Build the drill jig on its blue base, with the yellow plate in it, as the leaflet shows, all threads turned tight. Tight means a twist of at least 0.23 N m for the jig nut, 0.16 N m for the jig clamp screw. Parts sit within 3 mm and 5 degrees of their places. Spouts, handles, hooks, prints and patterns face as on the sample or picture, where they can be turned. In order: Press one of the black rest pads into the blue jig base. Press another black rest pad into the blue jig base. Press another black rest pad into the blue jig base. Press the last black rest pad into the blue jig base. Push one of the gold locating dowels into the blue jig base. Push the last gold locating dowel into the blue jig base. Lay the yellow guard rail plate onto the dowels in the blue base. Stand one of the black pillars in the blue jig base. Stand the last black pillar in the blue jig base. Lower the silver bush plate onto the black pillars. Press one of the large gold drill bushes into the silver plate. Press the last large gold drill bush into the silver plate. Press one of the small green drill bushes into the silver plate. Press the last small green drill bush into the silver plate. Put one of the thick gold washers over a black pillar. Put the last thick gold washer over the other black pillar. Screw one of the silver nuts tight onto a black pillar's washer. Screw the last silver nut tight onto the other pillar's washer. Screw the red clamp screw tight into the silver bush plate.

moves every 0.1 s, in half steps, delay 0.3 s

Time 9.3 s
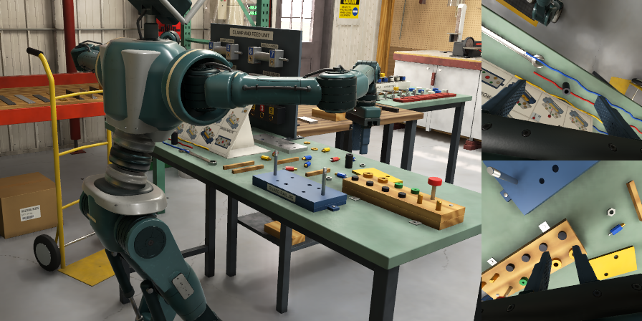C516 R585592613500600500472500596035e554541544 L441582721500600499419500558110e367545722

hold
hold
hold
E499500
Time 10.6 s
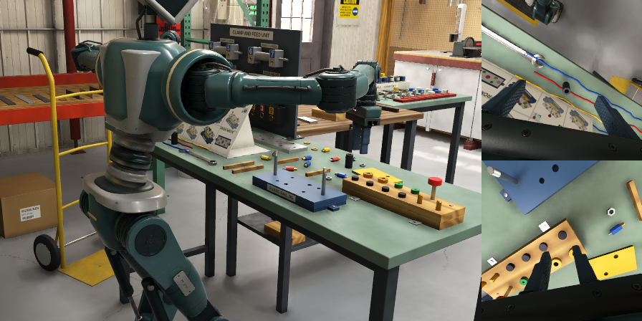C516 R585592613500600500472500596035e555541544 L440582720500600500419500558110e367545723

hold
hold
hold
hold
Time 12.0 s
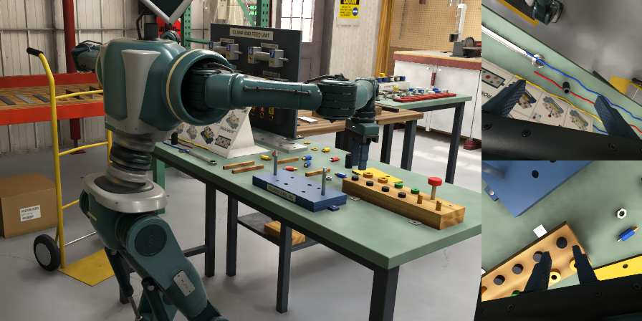C516 R585604613500600500472500596035e555545544 L440582720500600500419500558110e367545723

hold
hold
R496504499
R494512501
R494520499
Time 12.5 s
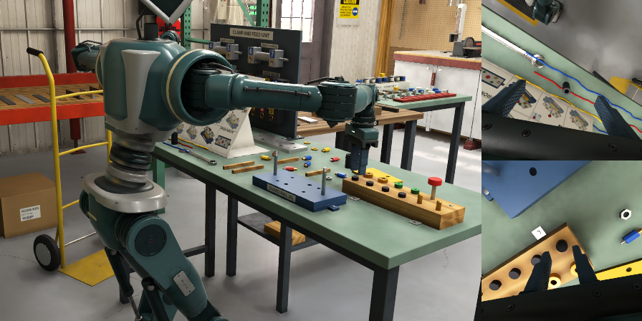C516 R585607613500600500472500596035e555546544 L440582720500600500419500558110e367545723

R494524499
R496520499
R498514500
hold
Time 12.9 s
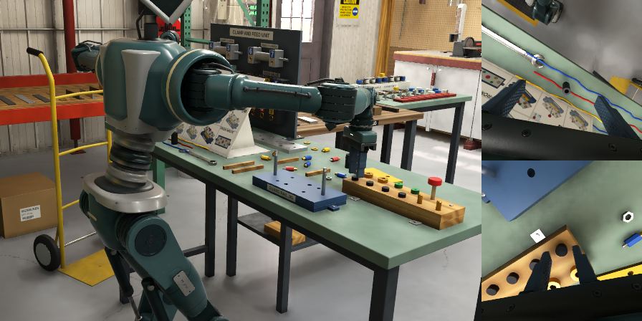C516 R584609613500600500472500596035e555547544 L440582720500600500419500558110e367545723

R500502500
R500500500500500500466
hold
hold
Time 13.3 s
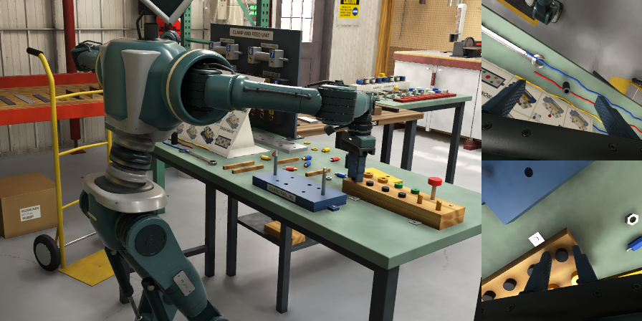C516 R584612613500600500472500596035e555548544 L440582720500600500419500558110e367545723

hold
hold
hold
hold
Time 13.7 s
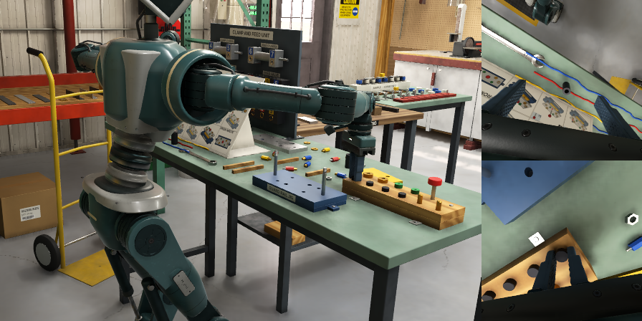C516 R584612613500600500472500596019e555548544 L440582720500600500419500558110e367545723

hold
R500490500
R500480500
R500466502
R494456501
R469450502
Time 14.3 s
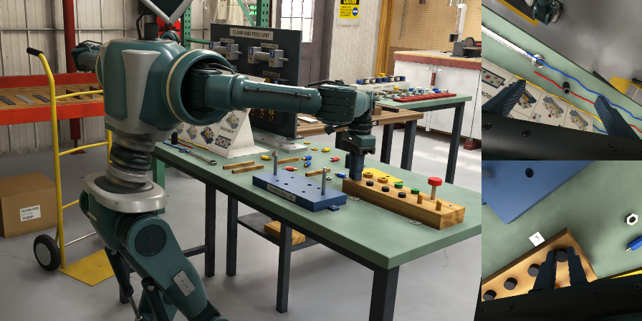C516 R584611613500600500472500596018e555548544 L440582720500600500419500558110e367545723

R443454502
R419470503
R404486505e492490481
R398498505e495492489
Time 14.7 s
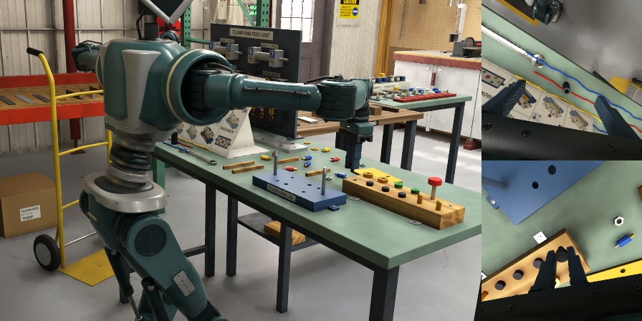C516 R580602613500600500472500596018e554545543 L440582720500600500419500558110e367545723

R396500506
R396500506
R398500507
R398504507
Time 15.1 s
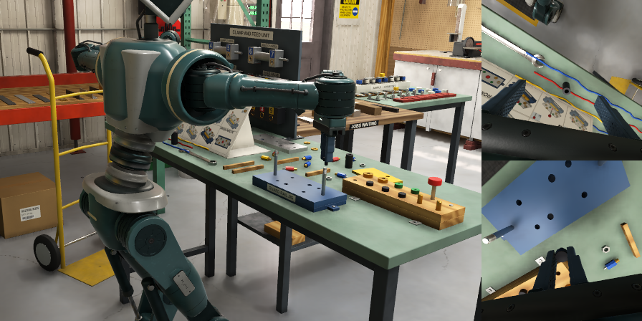C516 R560599614500600500472500596018e553543539 L440582720500600500419500558110e367545723

R402510505
R425528504502500502500
R449542501
R476540501e502512512
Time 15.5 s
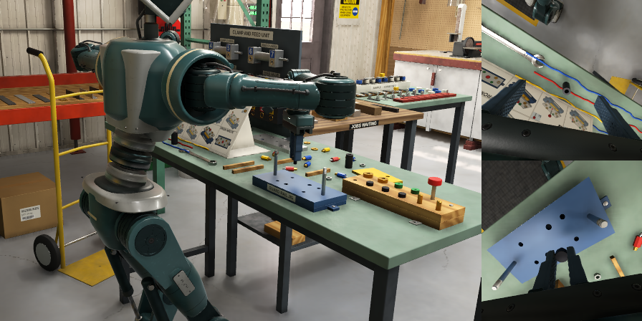C516 R539600615500600499472501596018e554543541 L440582720500600500419500558110e367545723

R490528501e503502506
R500514500e500502502 Le502504500
hold
hold
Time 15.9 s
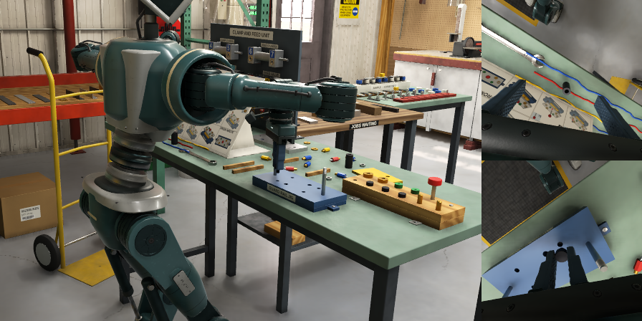C516 R529607615499600500472500596018e555546544 L440582720500600500419500558110e367545723

R500500500
hold
R500506498500500498500
R501512496
R501516496
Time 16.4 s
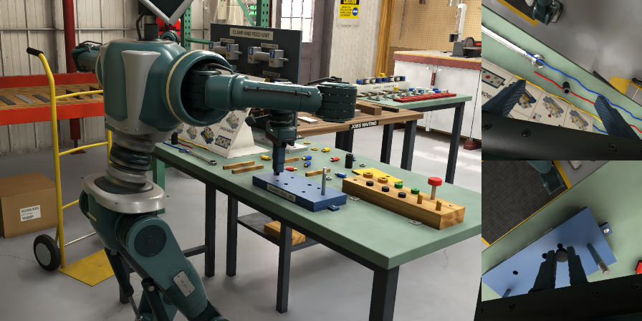C516 R529608615499600500472500596018e555546544 L440582720500600500419500558110e367545723

R501518496
R500518498
R500516500502500498500
R500512500
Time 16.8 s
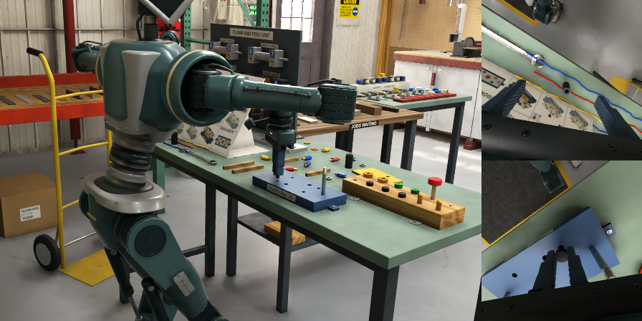C516 R529611614500600500472500596018e555547544 L440582720500600500419500558110e367545723

R500514500
hold
hold
hold
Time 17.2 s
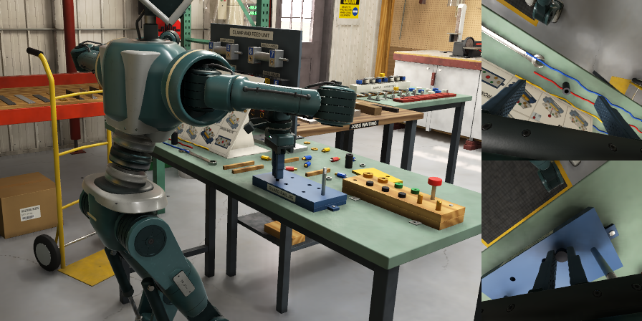C516 R529613614501600501472499596018e555548543 L440582720500600500419500558110e367545723

R500510500498500502510
R500510500498500502508
hold
hold
R498494498
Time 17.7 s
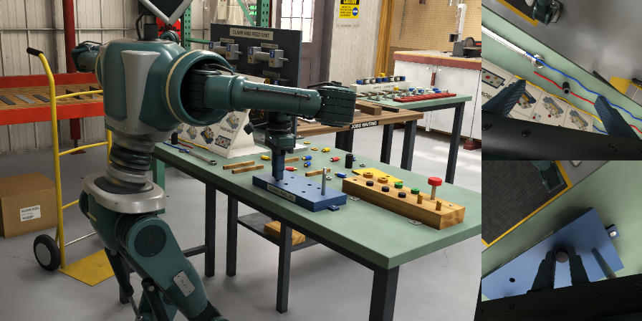C516 R529614614501600500472500596025e555549544 L440582720500600500419500558110e367545723

R500486500
R502480500
R502480500
R500484500
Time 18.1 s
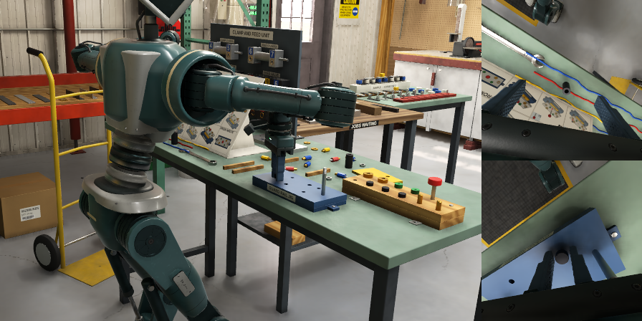C516 R529614614500600500472500596026e555549544 L440582720500600500419500558110e367545723

hold
R500498500
hold
R500500500500500500481
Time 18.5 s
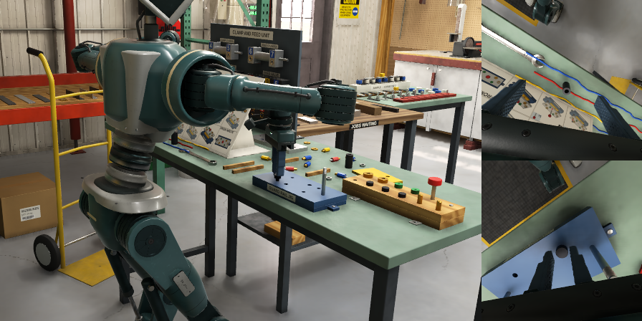C516 R530610614501600500472500596026e555548544 L440582720500600500419500558110e367545723

hold
hold
hold
hold
hold
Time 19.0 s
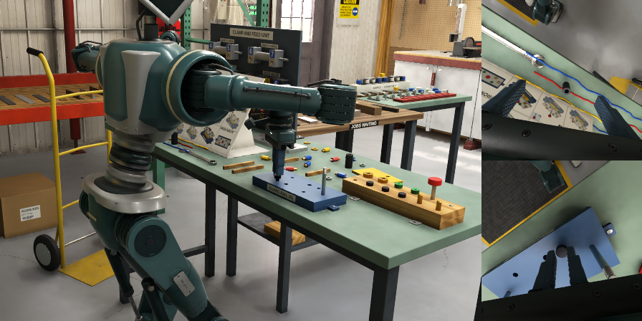C516 R530610614501600500472500596014e555547544 L440582720500600500419500558110e367545723

R500504500
R500514500
R500524500
R500534500
R500544500
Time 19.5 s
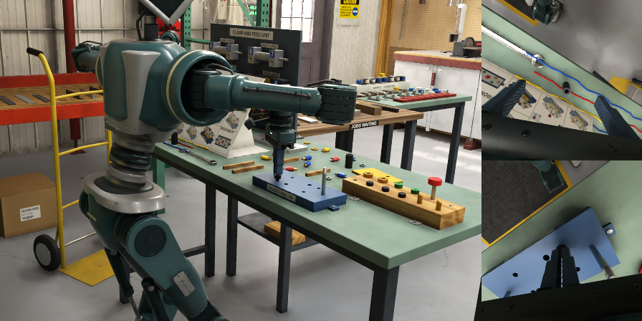C516 R530610614501600500472500596004e555548544 L440582720500600500419500558110e367545723

R500544498
R500540498
hold
R500542498
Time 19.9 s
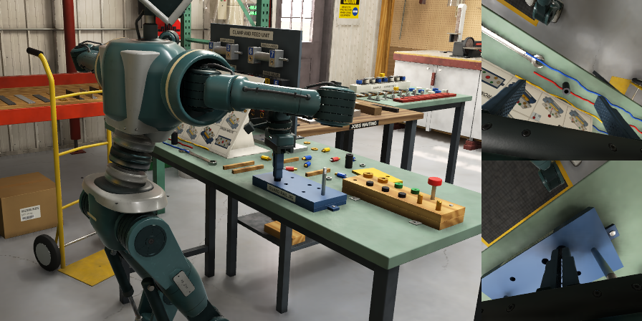C516 R530613614501600501472500596004e555549544 L440582720500600500419500558110e367545723

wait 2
R500532498
R500520500
R502496500
R506468499
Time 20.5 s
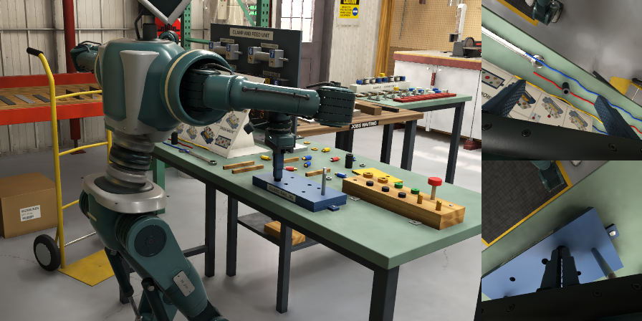C516 R530613614501600501472500596004e555549544 L440582720500600500419500558110e367545723

R521436497e496466481
R540422491502504500500e490460472 Le498494498
R568438487500506500500
R589462482500508500530
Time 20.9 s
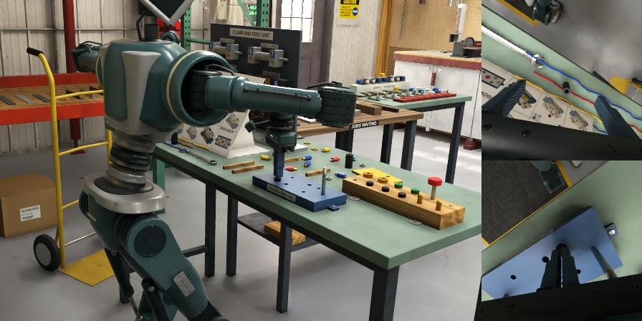C516 R530611614500600500472500596004e555548543 L440582721500600500419500558110e367545723

R600482479500508500500
R600492479500508500500
R602498479498508500500
R602500477498508500500
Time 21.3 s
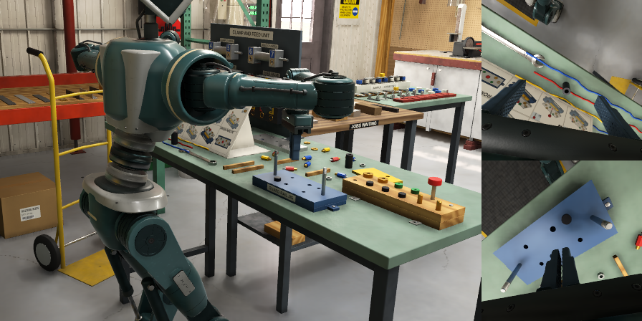C516 R543598612500600501476499597008e552543537 L440582721500600500419500558110e367545723

R604500478498508500500
R602498479500508500500
R602502479500508498500
R597508481498508498500
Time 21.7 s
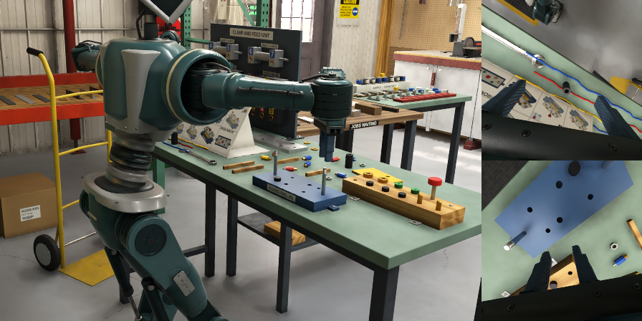C516 R564597608500600500481499598034e550543533 L440582721500600500419500558110e367545723

R575526484498506498500
R552540491e506506517
R527542496500502498500e505506509
R508530499e503506504
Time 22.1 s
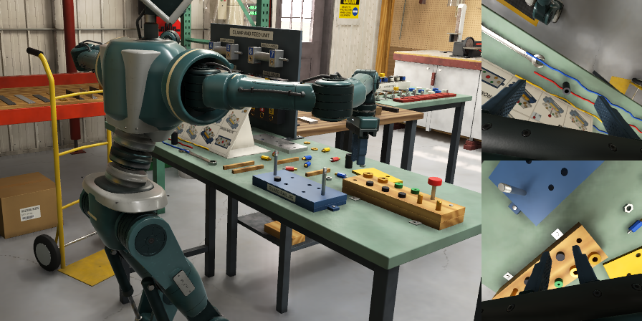C516 R585597603499600500487500599034e552543536 L440582720500600500419500558110e367545723

Re500506500
R498504500500500500500
R500500500
hold
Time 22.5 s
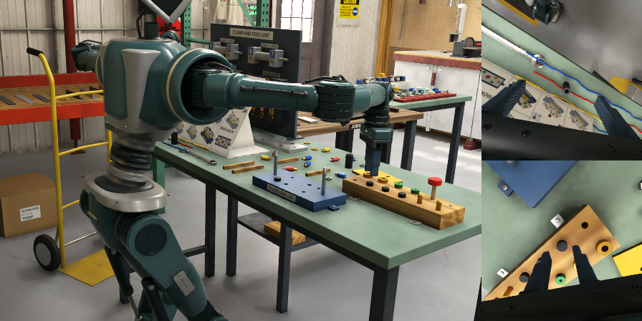C516 R592604602500600500489500599034e553545538 L440582720500600500419500558110e367545722

R500502500
R500508502
R500516502
R500526500
R500532500
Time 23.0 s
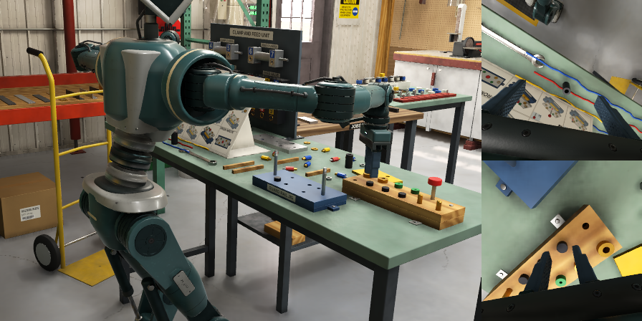C516 R592605602500600500489500599034e553545538 L440582720500600500419500558110e367545723

R500526500
R500516500
R500506500
hold
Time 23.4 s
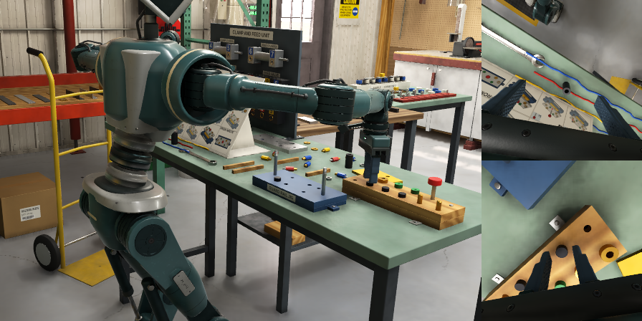C516 R592610602500600500489500599034e553547538 L440582720500600500419500558110e367545723

hold
R500500500500500500466
hold
hold
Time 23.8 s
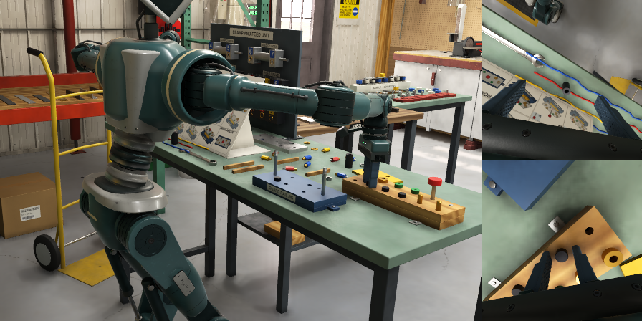C516 R592612602500600500489500599034e553547539 L440582720500600500419500558110e367545723

hold
hold
hold
hold
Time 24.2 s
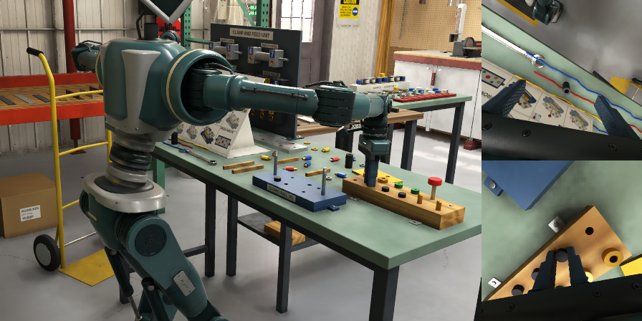C516 R592612602500600500489500599019e553547539 L440582720500600500419500558110e367545723

hold
R500492500
R500480500
R500464502
R494456503
R472454512
R447456521
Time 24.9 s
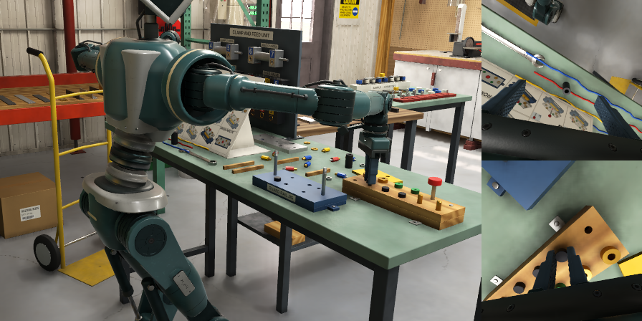C516 R592609602500600500489500599019e553547538 L440582720500600500419500558110e367545723

R425472532
R410488536e500492502
R404500540e503492508
R402502539
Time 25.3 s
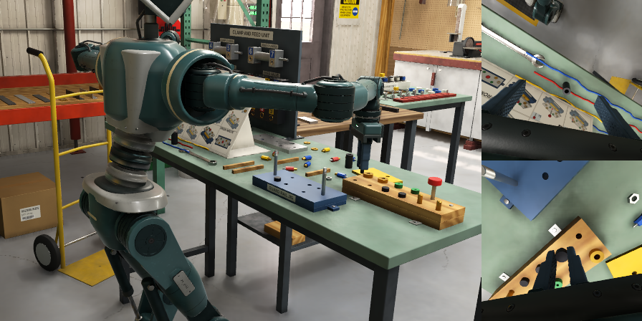C516 R584600605500600500489500599019e552544537 L440582720500600500419500558110e367545723

R404502540
R404502540
R404506540
R410512538502500500500
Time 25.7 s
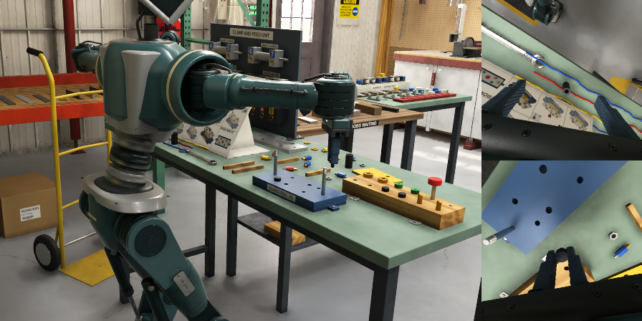C516 R564600613500600500489500599019e553543538 L440582720500600500419500558110e367545723

R429528531
R453542520
R477542509
R492530503
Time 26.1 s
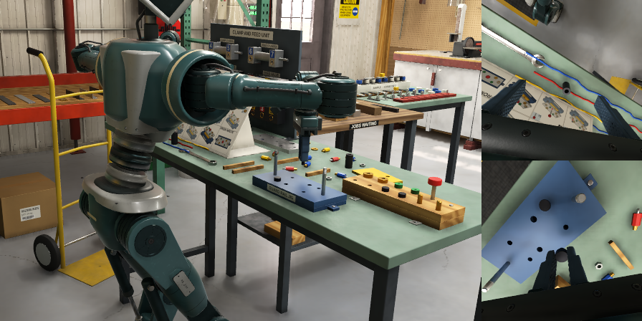C516 R545602621501600500489500599019e555544545 L440582721500600500419500558110e367545723

R498514500
hold
hold
R500508500e500498498
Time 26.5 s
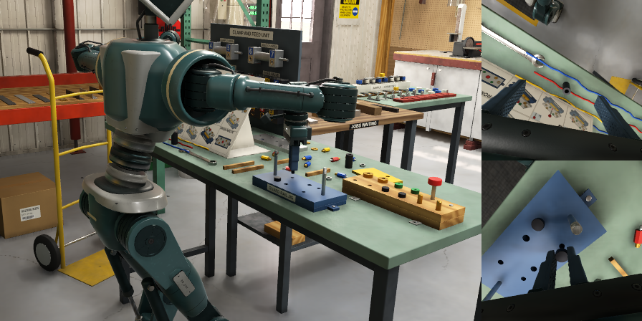C516 R541609623500600500489500599019e556547549 L440582720500600500419500558110e367545723

R500516500
R500520500
R500518500
R500514500
R500516500
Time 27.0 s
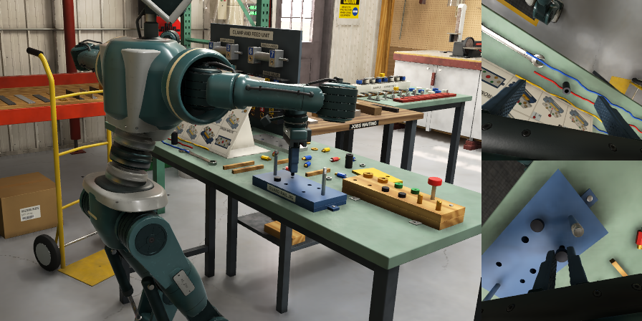C516 R541611622500600500489500599019e556547549 L440582721500600500419500558110e367544722

hold
hold
R500512498
hold
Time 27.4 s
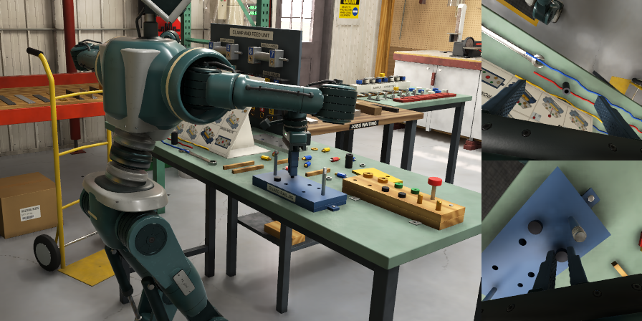C516 R541613623500600500489500599019e556548549 L440582720500600500419500558110e367544722

R500512498500500502510
R500512498500500502508
hold
hold
R500496500
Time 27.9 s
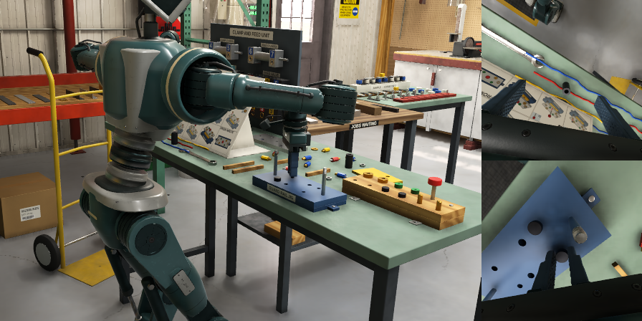C516 R540614622500600500489500599025e556549549 L440582720500600500419500558110e367544722

R500490500
R502482500
R502478500
R500478500
